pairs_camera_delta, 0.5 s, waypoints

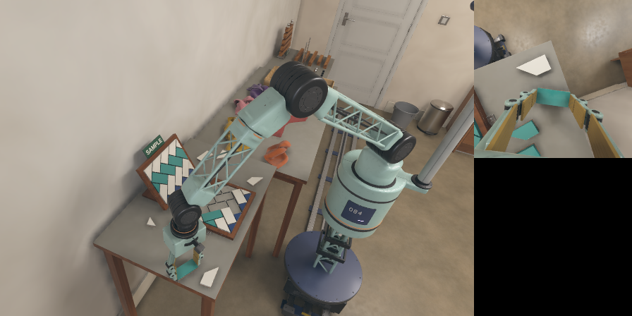R -193 404 1118, -10 76 64, -77 35 -53, 87. Base. Camera 1084, 10 -76 -65

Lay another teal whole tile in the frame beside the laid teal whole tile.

position x=+34 y=-80 z=+37 rotation rx=+0.0 ry=+0.4 rz=+0.3 grip=-6 | base forward=-1 left=+0 turn_left=+0.0
